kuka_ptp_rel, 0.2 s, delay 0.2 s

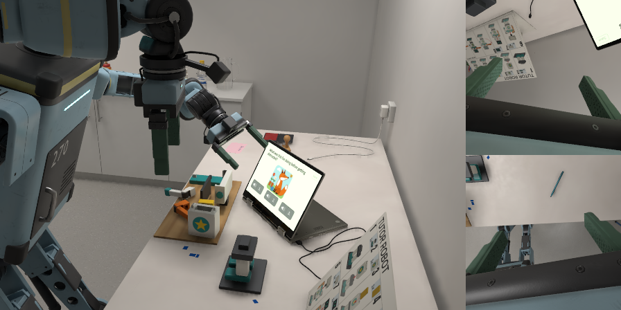R joints 3 134 30 103 132 -88 30, 409 -346 491, 0 0 -100, 0 -100 0, 110. L joints 81 55 -70 120 44 -45 18, 552 154 282, 68 -48 -55, 69 67 28, 110. Torso joints 467. Base. Camera 519 -991 757, -1 92 -39, 100 2 1

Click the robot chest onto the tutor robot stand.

L: PTP_REL {A1 4.28, A2 -2.45, A3 -5.18, A4 -0.33, A5 7.20, A6 -8.02, A7 8.89}
